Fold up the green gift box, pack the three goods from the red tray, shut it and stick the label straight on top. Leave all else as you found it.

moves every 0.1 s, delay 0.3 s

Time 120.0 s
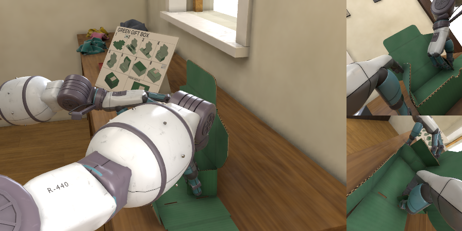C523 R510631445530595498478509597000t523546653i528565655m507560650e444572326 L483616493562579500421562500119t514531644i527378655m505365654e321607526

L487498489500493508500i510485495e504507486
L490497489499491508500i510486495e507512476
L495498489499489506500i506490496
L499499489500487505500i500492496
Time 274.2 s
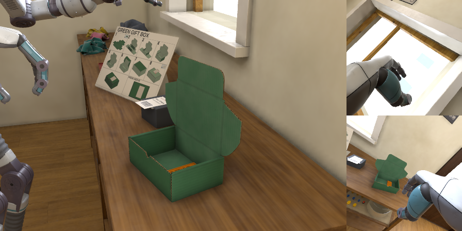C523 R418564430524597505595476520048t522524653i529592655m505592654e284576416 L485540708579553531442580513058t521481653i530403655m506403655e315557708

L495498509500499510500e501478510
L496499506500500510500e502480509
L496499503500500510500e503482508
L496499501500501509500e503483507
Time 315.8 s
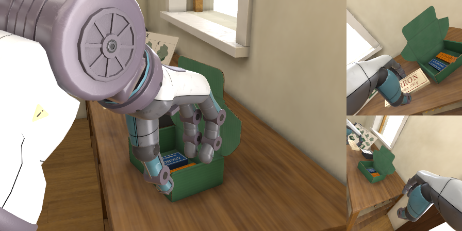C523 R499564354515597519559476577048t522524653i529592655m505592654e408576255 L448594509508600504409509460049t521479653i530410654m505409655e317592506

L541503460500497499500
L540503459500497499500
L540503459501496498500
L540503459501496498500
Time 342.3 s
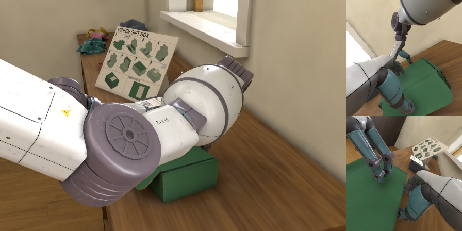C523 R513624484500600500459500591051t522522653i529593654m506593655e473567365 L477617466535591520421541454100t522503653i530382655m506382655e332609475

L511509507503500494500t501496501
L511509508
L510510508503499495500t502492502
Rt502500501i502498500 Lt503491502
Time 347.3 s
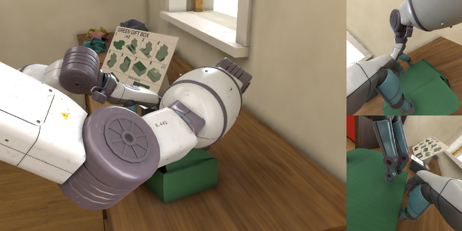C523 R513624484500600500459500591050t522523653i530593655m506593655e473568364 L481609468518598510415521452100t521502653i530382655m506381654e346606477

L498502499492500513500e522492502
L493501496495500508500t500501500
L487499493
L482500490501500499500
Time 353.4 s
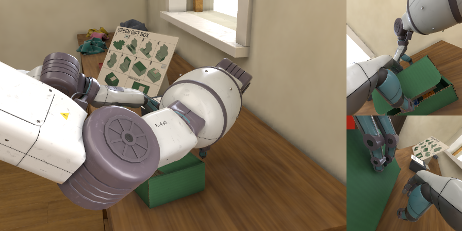C523 R513624484500600500459500591050t522523653i530593654m506593655e473568364 L474607464525596514417529453096t521500654i530383655m506383655e337608476

Li500501500
Li500501500
Lm499500500
R498500499 L498498499501500499500
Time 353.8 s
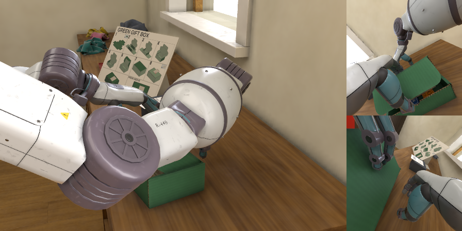C523 R513624484500600500459500591050t522523653i530593654m506593655e473568364 L473606464523596513416526452099t521502653i530382655m506382655e339608476

R494500496 L493491496503500494500e489500503
R490501493 L488484494505500492500
R488500492 L486480493504500493500t501500500i500499500
R488499493 L488478493
R489500493 L490478494
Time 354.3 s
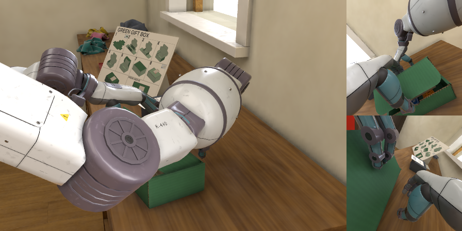C523 R512624483500600500459500591050t522523653i530593654m506593655e473568363 L472605463526595515417530453099t521502653i530383654m505382655e337608477

R489502493500501501500 L493478496499500502500
R489501493 L497476498498500505500
R490500494 L500478499498500505500e525494504
L500488500498500503500e515495504
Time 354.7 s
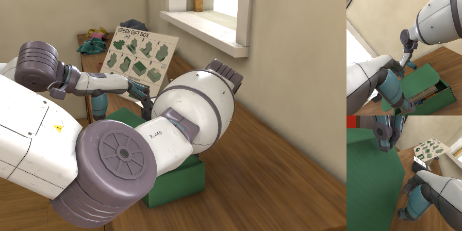C523 R507624480501600500459500591050t522523653i530593654m506593655e472571358 L467595460532593518419537454100t522502653i530382655m505382655e334609476

R498501499 L500497500e505499501
hold
hold
L505503503
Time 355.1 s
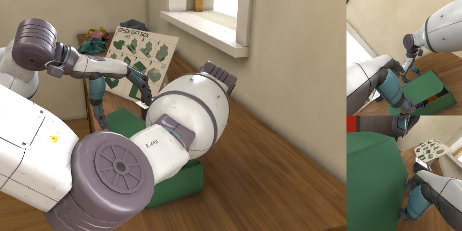C523 R503624478500600500460500592050t521523653i530593654m506593655e471573354 L466588459528595515418532453100t522502653i530382655m505382655e341607477

R500500500i501501500 L510506506500501500500
L512507507
L511507507500501500500
L508508505500501500500
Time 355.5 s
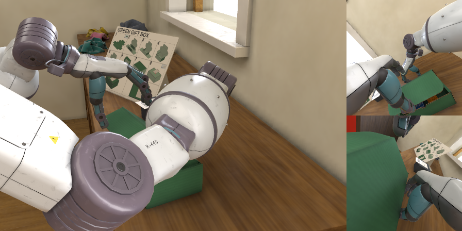C523 R503624478500600500460500592050t521523653i529593654m506593655e471573354 L467588460527595515417531453100t522502653i530382655m505382655e342607477

L504509503
L500511500
L498514499t499500500
L497518498
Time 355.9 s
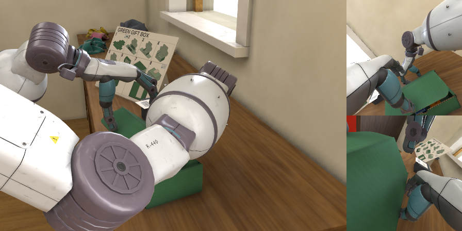C523 R503624478500600500460500592050t521523653i530593654m506593655e471573354 L472591463527595515417531454100t522502653i530382655m505382655e343606478

L498519499
L500519500e489501501
L502518501t500499500
L504515503
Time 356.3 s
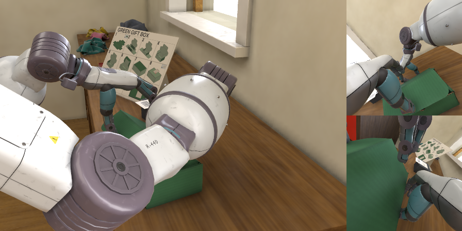C523 R503624478500600500460500592050t521523653i530593654m506593655e471573354 L471597462527595515417531454100t521503653i530382655m505382655e339608477

Ri499500500 L506512504
L508507505t500498500
L509504505
L509501504
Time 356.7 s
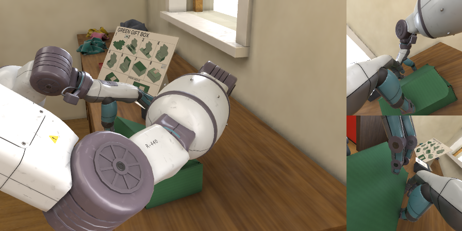C523 R503624478500600500460500592050t521523653i530593654m506593655e471573354 L472604463527595514416530454101t521503653i530382655m505382655e336608477

L508501504t500496501
Ri501500501 L507501504t500495501
L506501504500500500500
L505504503498500503500t501494501
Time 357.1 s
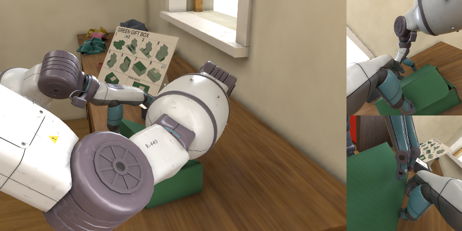C523 R503624478500600500460500592050t521523653i529593654m506593655e471573354 L475606465527595515416531454102t521505653i530382655m505382655e338608477

L504508502496500507500
L504511502495500509500t500494501
Rt501500501 L504511501496501509500t500494501
Ri500499499 L502510500497500506500
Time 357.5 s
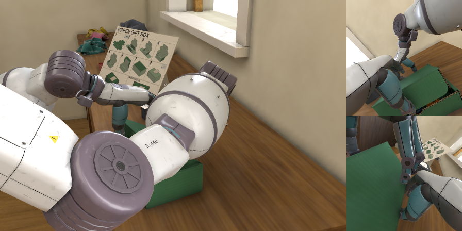C523 R503624478500600500460500592051t521523653i530594655m506593655e471573354 L477607466525596513416528454102t521504653i530382655m505382655e340607477

L500509500498500503500
Rt501501500i500499499 L499509500e498500502
L499507500500500501500
L500504500
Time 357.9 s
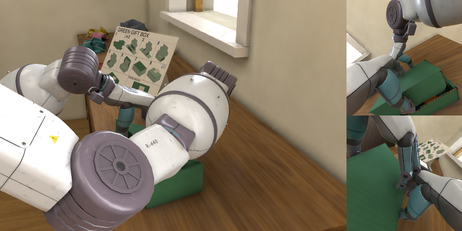C523 R503624478500600500460500592051t521522654i530594655m506593655e471573354 L478611466514599508413515453100t521503653i530382655m505382655e345606477

hold
Ri501500500 L500502500m501500500
Rt501501499
Rt501503499i500499500m500498500 L500501499
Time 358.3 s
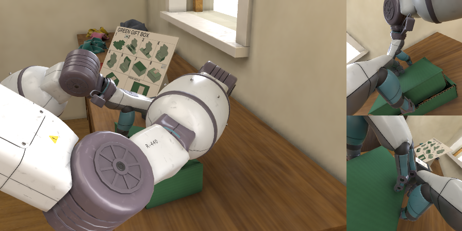C523 R503624478500600500460500592050t521523654i530593654m506593655e471573354 L477614466512599507413514453099t521502653i530382654m505382655e345606477

Rt500506500i500496501m500494500 L497498497
Rt500509500i500492500m500491500 L492495493500500499500t501497501m500501500
Rt500511500i500490500m500490500 L484491489
R500498500t500509500i500489500m500495500 L477488487t501498500
R504489502t500503500i500495500m500494500 L473487486t500502499
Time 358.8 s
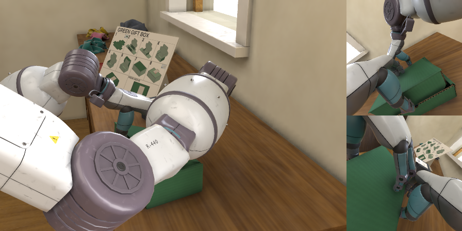C523 R503624478500600500460500592043t521527653i530591655m506589655e471573354 L477613465512599507413514453099t521501653i530382654m506381655e345606477

R508478504t500502500i500495500 L474488486t500503499e488502500
R508472503t500504499i500495499m500497499 L480491489
R505473499t501516496i500488497m500495498 L487496493t500502500
R504472497t500501500i501500500m500499500 L492503495499500502500
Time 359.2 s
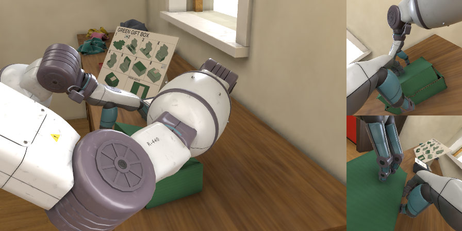C523 R504621478500600500460500592024t522536653i530580655m506580655e472572354 L467608460513599507413515453097t522500653i530382654m506382655e339608476

R503470498t500503499i500498499m500498499 L495508496499500503500
R502471498500501500500t499492502i500506501m500502501 L496512497499500503500
R501472497501502499500 L496513498499500502500
R497474494502507497500 L496513498499500502500
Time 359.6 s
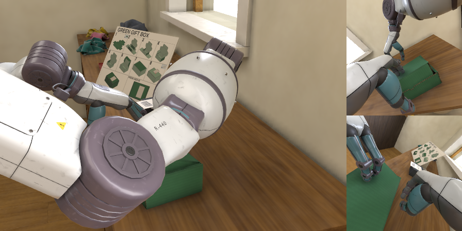C523 R506609478500600500460500592011t522544652i530574654m506577654e475568354 L462607457512599506413514452101t522502653i530382654m506381654e336609476

R492478490504513494500i500501501e501501470 L496514498498500503500m500502500
R489479489505517493500 L498512498
R490479489506516493500 L499511499499500502500m500503500
R493488494504510496500 L499510500
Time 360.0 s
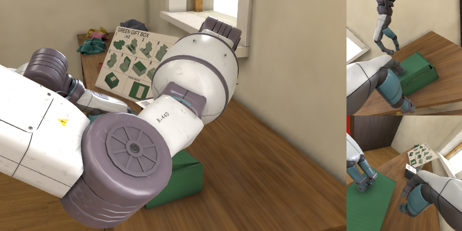C523 R506598476504600502467499594019t521538653i530578654m506578654e477565351 L460613456509599505413510452101t522502653i530382654m506380654e334609474

L500508501
R500500502 L500506501
L500505500
hold
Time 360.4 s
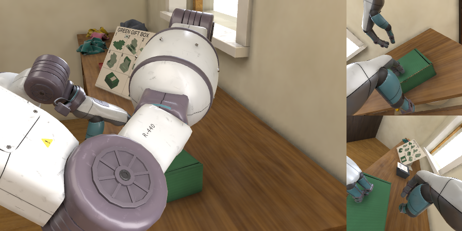C523 R503590473513599507485495599020t521538653i530578655m506578654e476567339 L459617455507600504412508452100t522502653i530382654m506381654e332610474

L500501500m499501501
L500484500
L499466503m499502501e518495508
L495462516501500497500m500500501
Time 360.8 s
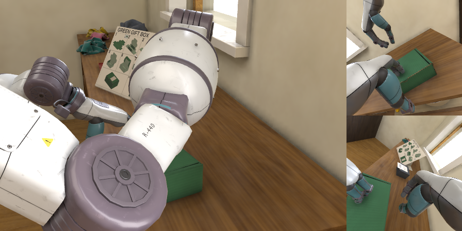C523 R503591473513599507485495599020t521538653i530578655m506578654e476567339 L459617455508600505413509452100t522502653i530382654m506382654e331610473

L491470530504500494500m500499500
L487477538505500492500
L487477541505500490500
L487479541505500490500e466489526
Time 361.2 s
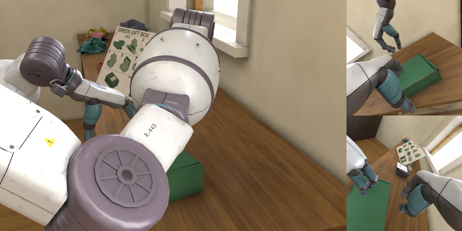C523 R503591473512599507485495599020t521538653i530578655m506578654e476567339 L458605460510599506413512452099t522502653i530382654m505383655e335608477

L489481538505500491500e468488525
L493488524503500494500
hold
L500500501
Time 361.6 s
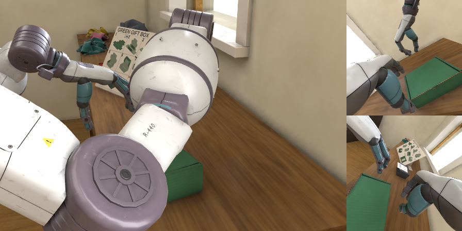C523 R503591473512599507485495599020t521538653i530578655m506578654e476567339 L453595477524596513415527454100t522502653i530382654m505382655e323604487

hold
hold
hold
hold
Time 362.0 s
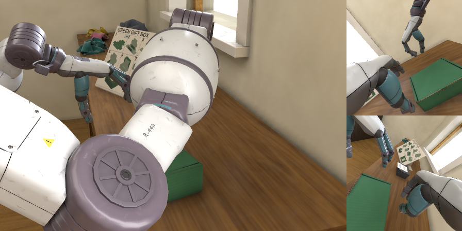C523 R503591473512599507485495599020t521538653i530578655m506578654e476567339 L452593481527595514416531455100t522502653i530382654m505382655e317602491

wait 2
Li499499500m500501500
Lt500503500i498496500m500517497
Lt500507500i495493500m501545480
Lt500509499i493491499m502557452
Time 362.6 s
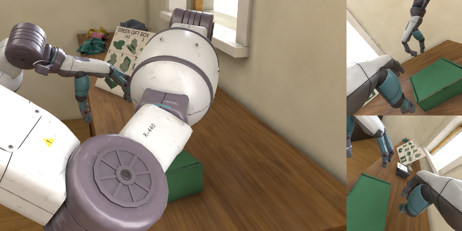C523 R503591473512599507485495599020t521538653i530578655m506578654e476567339 L452593481527595515416531455100t522502653i530382654m505382655e317602491

Lt500508498i494494498m503540447
Lt500504499m502516468
Lm501504489
Lm500501493
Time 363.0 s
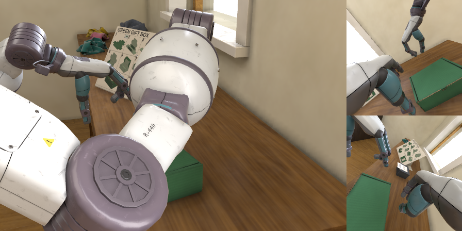C523 R503591473512599507485495599020t521538653i530578655m506578654e476567339 L452593481527595515416531455088t522510653i525373654m507430631e317602491

hold
L499500510501500499500t500493501i500504500
L497499529502499497500t500489501i500507500
L495499544503499495500t500488501i500509500
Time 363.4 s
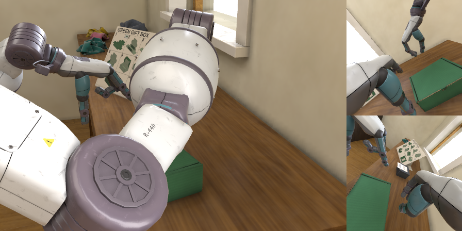C523 R503591473512599507485495599020t521538653i530578655m506578654e476567339 L452593481527595515416531455082t521514652i522375654m508446597e317602491

L494499548503499494500t500490500i500507499e471484520
L494499547503499494500t500490500i500507499
L495499547503499494500t500490500i500508500
L496499546503500495500t500489500i500510500
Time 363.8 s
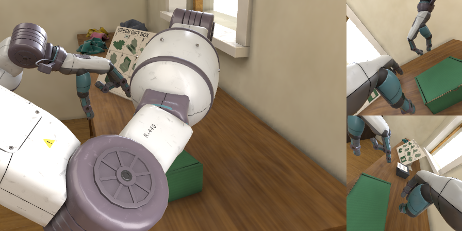C523 R503591473512599507485495599020t521538653i530578655m506578654e476567339 L452593492530594517418535455067t522503653i522384655m508446593e312599495

L496499547503500495500t500489500i500510500
L495499548503499494500t500490500i500511500
L494500548503499494500t500490500i500511500e480486510
L495499547503499494500t499491500i500511500e482486511
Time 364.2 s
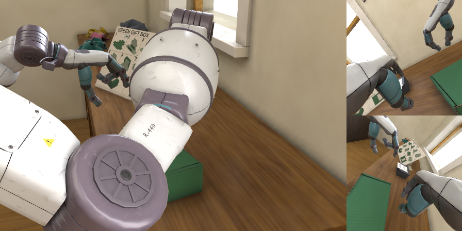C523 R503591473512599507485495599020t521538653i530578655m506578654e476567339 L450592512537590521421543456049t522490653i522395655m508446593e301593502

L495498547504499494500t500491500i501511500e485487509
L495499546504499494500t500491500i500506500
R500500500 L495499546503499494500t500490500i500506500
L496500536502499496500t500499499i500505499
